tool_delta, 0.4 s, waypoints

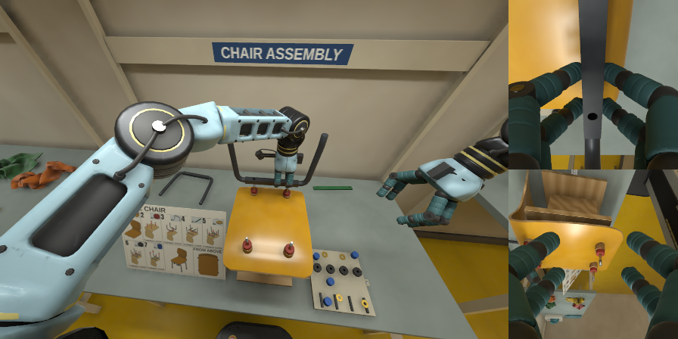R 330 334 221, -45 89 -3, 7 0 -100, 56, tips 19 -36 131, 19 36 131, -19 35 131, -19 -36 131. L 94 434 389, 0 100 1, 10 -1 99, 11, tips 19 13 130, 19 -14 131, -19 -14 130, -19 13 130. Base. Camera 1498, 0 70 72, 100 0 0

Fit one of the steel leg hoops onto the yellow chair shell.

R500500500500500500501t500500500i500500500m500500500r500500500 L500500507500500500489t500475487i500539473m500539472r500463474 B500500500
